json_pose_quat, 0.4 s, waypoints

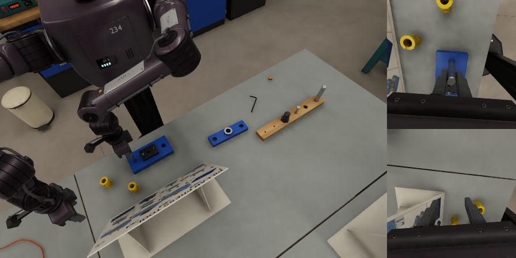R 479 -314 167, 0 0 -100, -95 -30 0, 52. L 321 -117 109, 0 1 -100, -100 -9 0, 17. Base. Camera 792 17 856, -51 16 -85, 42 90 -9
{"right": {"position": [0.479, -0.314, 0.167], "rotation": [0.001, -0.806, 0.592, 0.001], "gripper": 0.052}, "left": {"position": [0.321, -0.117, 0.109], "rotation": [0.003, -0.737, 0.676, 0.001], "gripper": 0.017}, "base": [0.000, 0.000, 0.000]}

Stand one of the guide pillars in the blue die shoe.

{"right": {"rotation": [0.000, -0.806, 0.592, 0.000]}, "left": {"position": [0.321, -0.118, 0.101], "rotation": [0.002, -0.737, 0.676, -0.001], "gripper": 0.000}}
